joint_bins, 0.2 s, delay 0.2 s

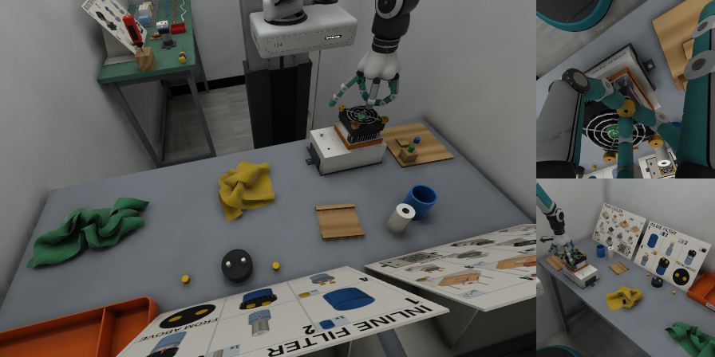R joints -24 15 132 -2 31 20, 419 158 153, 4 0 -100, 99 10 4, 17, tips 0 -16 131, 104 -33 137, 10 14 132, -10 13 132, -101 -33 138. Torso joints 774. Base. Camera 979 -234 578, -64 9 -76, 20 98 -6

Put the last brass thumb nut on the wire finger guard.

127 128 128 127 129 147 22 128 128 128 128 128 128 128 128 128 128 128 128 128 128 128 128 128 128 128
